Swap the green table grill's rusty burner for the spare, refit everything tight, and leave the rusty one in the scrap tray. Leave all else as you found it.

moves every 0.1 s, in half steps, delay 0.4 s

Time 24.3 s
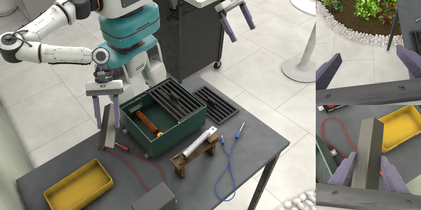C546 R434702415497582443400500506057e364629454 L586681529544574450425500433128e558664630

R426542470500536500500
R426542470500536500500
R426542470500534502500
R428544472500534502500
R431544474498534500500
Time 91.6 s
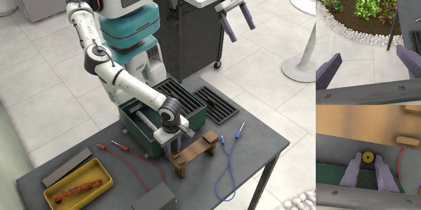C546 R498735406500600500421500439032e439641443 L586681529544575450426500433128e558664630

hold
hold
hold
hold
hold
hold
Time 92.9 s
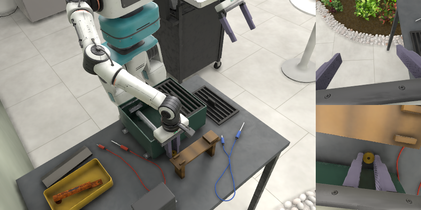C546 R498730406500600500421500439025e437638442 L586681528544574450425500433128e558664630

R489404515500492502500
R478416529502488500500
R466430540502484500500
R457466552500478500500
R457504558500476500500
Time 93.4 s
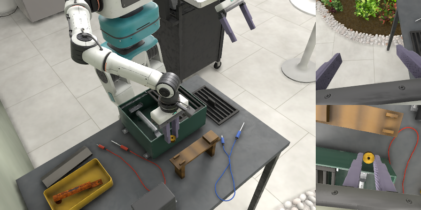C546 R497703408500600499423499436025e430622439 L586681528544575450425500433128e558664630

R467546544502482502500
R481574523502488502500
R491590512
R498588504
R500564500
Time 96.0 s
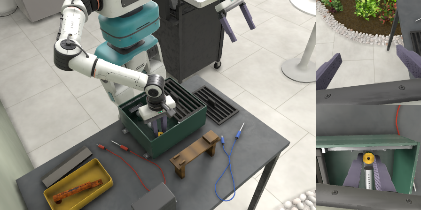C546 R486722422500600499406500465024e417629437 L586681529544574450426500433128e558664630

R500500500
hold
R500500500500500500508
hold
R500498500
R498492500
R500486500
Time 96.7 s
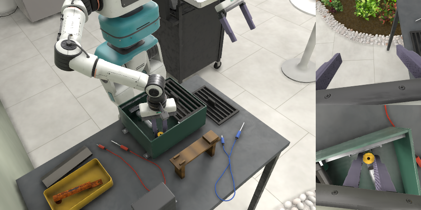C546 R487722422500600499401500483024e418629437 L586681529544574450426500433128e558664630

R500486500
R500488500502496500475
R500492498502470500500
R500496496500440500500
R500500498500418500500e502492500
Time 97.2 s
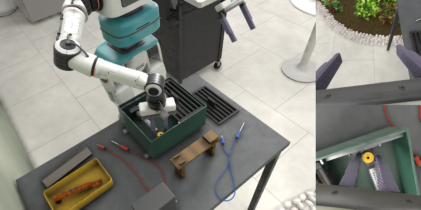C546 R486720422500600499401500483032e417628437 L586681529544574450425500433128e558664630

R500500498500406500500
R502500498500400500500
R500502498500400500500
R500500496500400500500
R500500496500398500500
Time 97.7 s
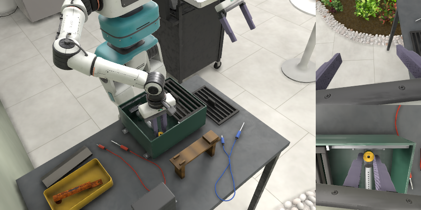C546 R486719422500600500422500438005e417627437 L587681529545574450426500433128e558663630

R500500498500398500500
R500500500500400500500
R500500500500400500500
R500500500500398502500
R500500500500398502500e502496500
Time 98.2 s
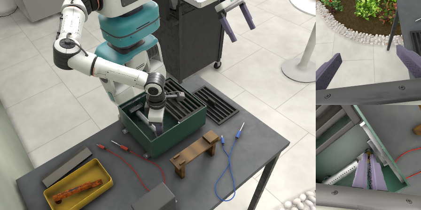C546 R487719421500600500507500400005e417628437 L586681529544575450426500433128e558663630

R500500502500400500500
R500500500500400500500
R500498498500398500500
R500500500500398500500
R500500500500400500500e500496500
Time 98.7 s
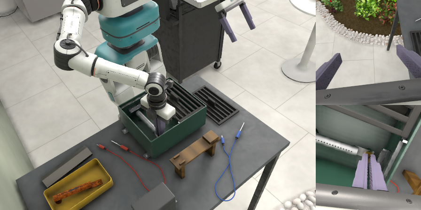C546 R487719421500600500591500458005e417628437 L586681528544575450425500433128e558664630

R500502500500400502500
R500502500500400502500
R500504500500412500500
R500504500500428500500
R500506500500458500500
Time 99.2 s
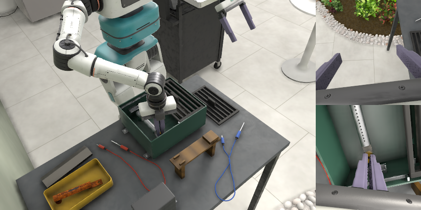C546 R487719421500600500591500542005e417628437 L586681528544574450425500433128e558664630

R500508500500492500500
R500506500500532500500
R500504500500564500500
R500506500500588500500e502496500
R500506500500604500500
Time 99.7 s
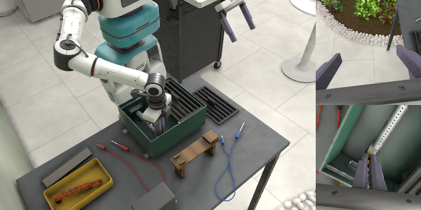C546 R487720421500600500549500587005e417629437 L586681529544575450426500433128e558664630

R500506500500610500500
R500506500500612500500
R500506500500612500500
R500506498500610500500
R500506498500610500500e502496500
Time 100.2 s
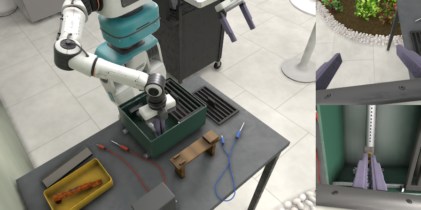C546 R487720421500600500594500533005e418629437 L586681529544574450425500433128e558664630

R500506498498612500500
R500506498498612500500
R500506498500610500500
R500506496500610500500
R500506496498612500500
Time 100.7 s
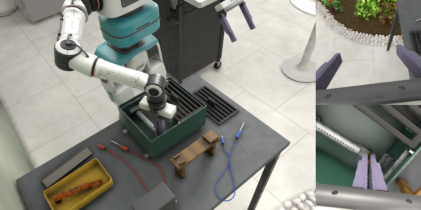C546 R487720421500600501576501435004e418629437 L586681529545574450426500433128e558664630

R498506496498612500500e498496500
R498506496500612500500
R498506498500612500500
R500506500498610500500
R500506498498610500500
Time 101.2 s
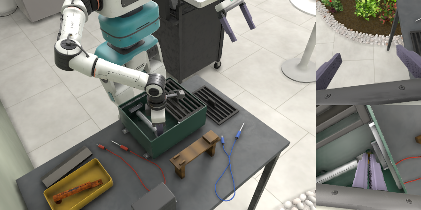C546 R487720421500600500482500402005e418629437 L586681529544574450426500433128e558664630

R500506498500610500500e502496500
R498506498500612500500
R500506498500612500500
R500506498498612500500
R500506498498612500500
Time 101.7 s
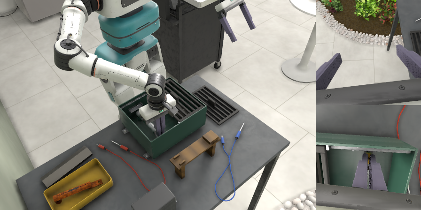C546 R487720421500600500406500466005e418628437 L586681529544574450425500433128e558664630

R500506498500610500500
R500506498500608500500e504496500
R500506498498598500500
R500506498498580500500
R498506498500546500500
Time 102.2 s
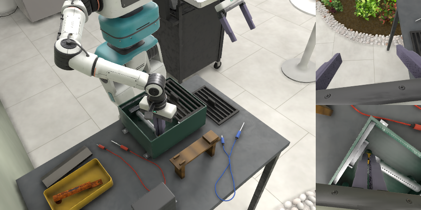C546 R487720421500600500423500564005e418629437 L586681529544574450425500433128e558664630

R498506498500516500500
hold
hold
R500500498500502500500
R498496498500496500500
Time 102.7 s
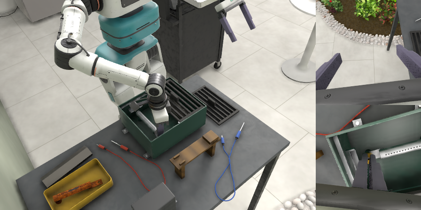C546 R487720421500600500480500598005e418628437 L586681529544574450426500433128e558664630

R500494498500470500500
R500494500500438500500
R500498502500414500500
R500500500500398500500
R500500500500392500500e500494500
R500500500500392500500
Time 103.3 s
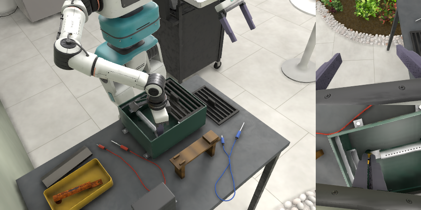C546 R487720421500600500464500593005e418628437 L586681529544574450426500433128e558664630

R502500500500392500500
R500502500500390500500
R500500500500390500500
R500500500500392500500
R500500500500392500500
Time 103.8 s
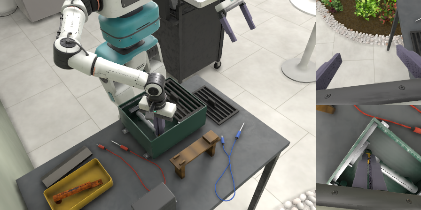C546 R487719421500600500402500522005e418628437 L586681529544574450426500433128e558664630

R498500500500392500500
R500500500500392500500e500494500
R500500500500392500500
R500500500500390500500
R500500500500390500500
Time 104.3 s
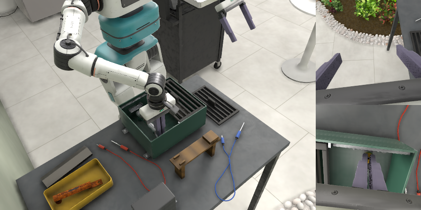C546 R487719421500600500440500420005e417629437 L586681529544575450425500433128e558664630

R500500500500392500500
R500500500500392502500
R500500500500392502500
R500500500500392500500e500496500
R500502500502392500500
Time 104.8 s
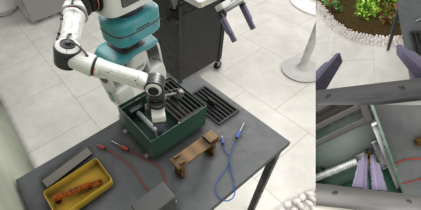C546 R487719421500600500529500404005e417629437 L586681528544574450425500433128e558664630

R500500500502390500500
R500500500500390500500
R500500500500392500500
R500502500500392502500
R500502500500394500500
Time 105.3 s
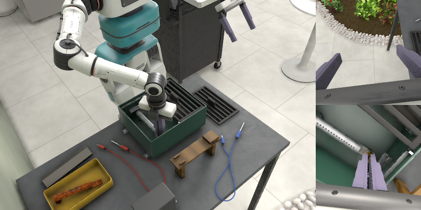C546 R487720421500600500597500477005e417629437 L586681529545574450426500433128e558663630

R500502500500406500500e500494500
R500502500500422500500
R502506500500454500500
R500510500500490500500
R500506500500532500500
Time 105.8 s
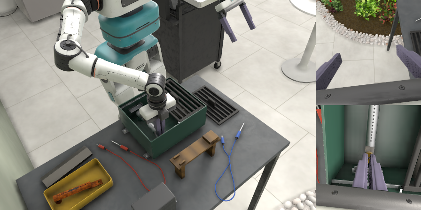C546 R487720421500600500571500571005e417629437 L587681529544575450425500433128e558663630

R500506500500566500500
R500506500500588500500
R500506500500604500500
R500506500500610500500
R500506498500610500500e500496500
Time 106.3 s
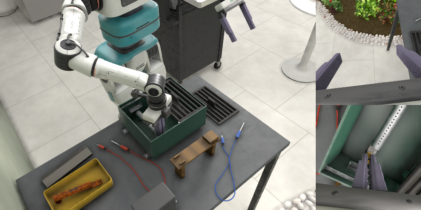C546 R487720421500600500562500578005e418629437 L586681529544574450426500433128e558663630

R500506498500612500500
R500506498500612500500
R500506498498612500500
R500506498498612500500
R500506498500610500500
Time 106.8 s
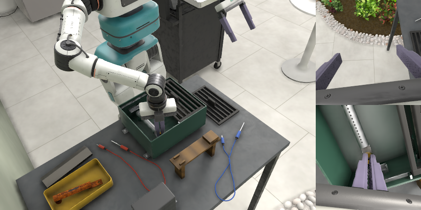C546 R487721421500600501600500492005e418629437 L586681529544574450425500433128e558664630

R500506498500610500500e502496500
R500506498500612500500
R498506498500612500500
R498506498498612500500
R498506498498610500500
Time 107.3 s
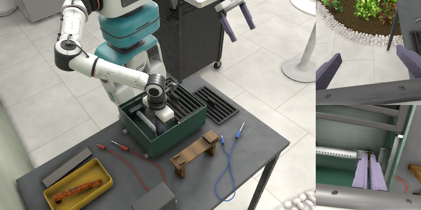C546 R487721421500600501543500410005e418629437 L586681529544574450425500433128e558664630

R500506498500610500500
R500506498500612500500e502498500
R500506498498612500500
R500506498498610500500
R498506498500610500500
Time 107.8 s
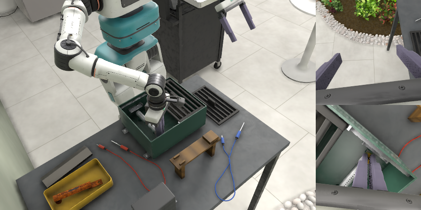C546 R487721421500600500444500417005e418629437 L586681529544574450426500433128e558664630

R498506498500612500500
R498506498498612500500e500498500
R498506498498612500500
R498506498500612500500
R498506498500608500500
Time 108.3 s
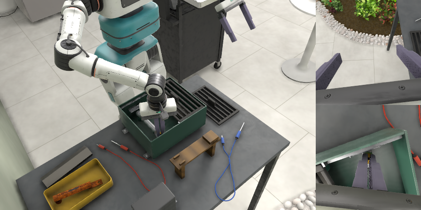C546 R487721421500600500400500506005e418629437 L586681529544574450426500433128e558664630

R498506498500598500500e502494500
R498506498500580500500
R498506498498546500500
R500506500498518502500
hold
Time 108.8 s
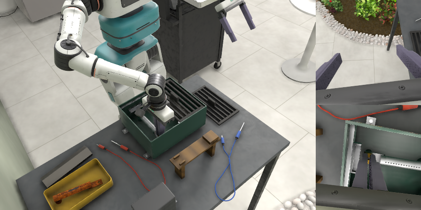C546 R487721421500600500453500588005e418628437 L586681529544574450426500433128e558664630

hold
R498500498
R498496498500494500500
R500494500500468500500
R502496500500438500500
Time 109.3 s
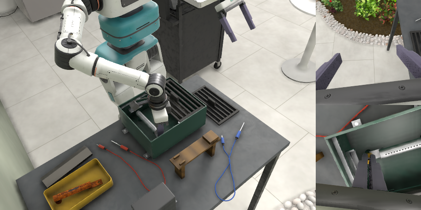C546 R487721421500600500481500598005e418628437 L586681529544574450426500433128e558664630

R500498500500414500500
R500500500502398500500
R500500500500392500500
R500500500500392500500
R500500500500392500500
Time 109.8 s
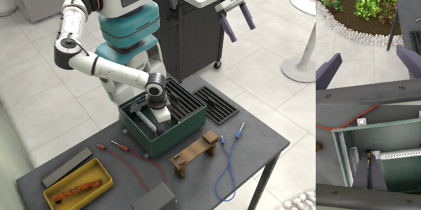C546 R487720421500600499449500586005e418628437 L586681529544574450426500433128e558664630

R500500500500392500500e500496500
R500500500500390500500
R500500500500390500500
R500502500500392502500
R500500500500392500500
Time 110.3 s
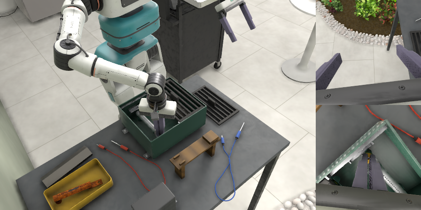C546 R487720421500600500400500501005e417628437 L586681529544574450425500433128e558663630

R500500500500392500500
R500500500500392500500
R500500500500390502500
R500500500500390502500e502494500
R500500500502392500500
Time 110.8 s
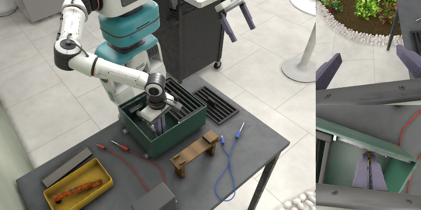C546 R487720421500600500448500414005e417629437 L587681529544575450426500433128e558663630

R500500500502392500500
R500500500500392500500
R500500500500392500500
R500500500500392502500
R500502500500392502500
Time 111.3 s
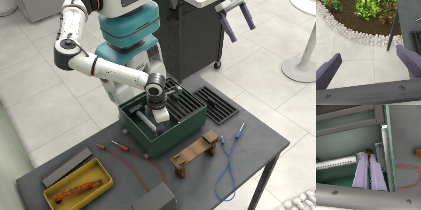C546 R487720421500600500548500412005e417629437 L586681528544574450425500433128e558663630

R500500500500390500500e504496498
R500500500500390500500
R500500500500392500500
R500500500502394500500
R498504500500406502500
